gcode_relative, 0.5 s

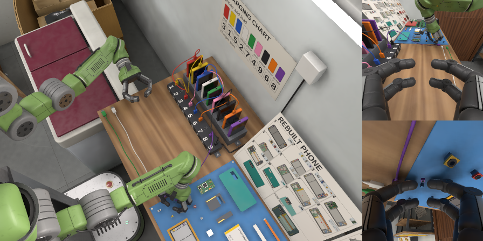R 405 -260 12, -37 -21 -90, 50 -86 0, 14, tips 18 -15 131, 18 15 131, -18 14 131, -18 -14 131. L 496 148 141, 2 -96 -28, -100 -2 0, 24, tips 18 20 131, 18 -20 131, -18 -20 130, -18 19 130. Base. Camera 366 -433 1172, 19 37 -91, 87 -49 -2

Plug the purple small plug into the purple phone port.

T1 G91 G1 X-0.4 Y-0.4 Z-2.3 A-0.1 B0.2 C0.1 S3.6
T1 M100 (thumb) 0.0 4.4 -0.2
T1 M100 (index) 0.0 -5.0 -0.4
T1 M100 (middle) 0.0 -5.2 -0.9
T1 M100 (ring) 0.0 5.2 -0.9
T2 G91 G1 X0.0 Y0.0 Z0.0 A0.0 B0.0 C0.0 S23.9
